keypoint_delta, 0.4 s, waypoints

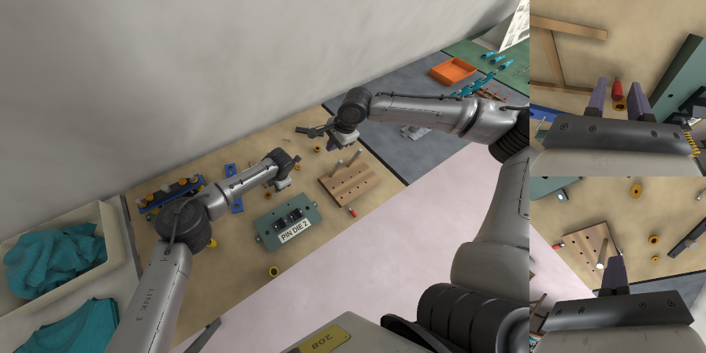R 239 504 383, 0 100 0, -41 0 91, 0. L 50 657 304, 0 100 0, 51 0 -86, 34. Base. Head -24 62. Camera 699, 0 89 46, 100 0 0

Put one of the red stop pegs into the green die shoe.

R500500500 L500500500482500528516500470 B500500500
